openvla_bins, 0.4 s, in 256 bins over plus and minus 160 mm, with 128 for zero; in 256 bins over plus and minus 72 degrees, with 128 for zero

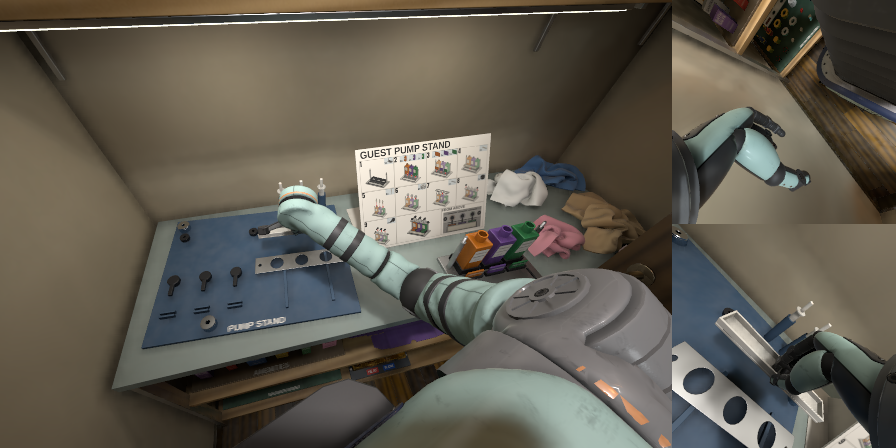R -109 16 721, -2 66 75, -19 -74 65, 0, tips 13 33 104, 20 44 105, 5 44 105. L -302 758 481, 4 96 27, 42 23 -88, 39, tips 13 -4 104, 12 -75 105, 6 -36 62. Base. Head -31 46. Camera 1482, 2 -67 -74

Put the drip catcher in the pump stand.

204 127 107 130 127 127 0 128 128 128 128 128 128 128 128 128 128 128 128 128 128 128 124 128 128 128 128 128 128 128 128 128 128 128 128 128 128
